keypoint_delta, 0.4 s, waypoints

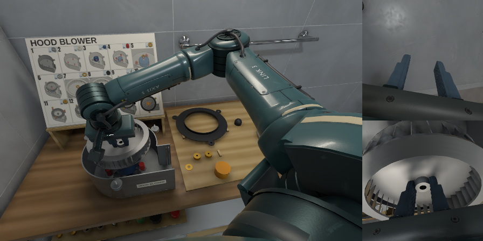R -187 377 344, -8 94 34, -98 -2 -19, 23. L -178 915 -458, 34 90 -27, 2 -29 -96, 41. Base. Head -40 40. Camera 1311, 0 64 77, 100 0 0

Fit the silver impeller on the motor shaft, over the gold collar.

R499505498487499499510499503 L500500500 B500500500
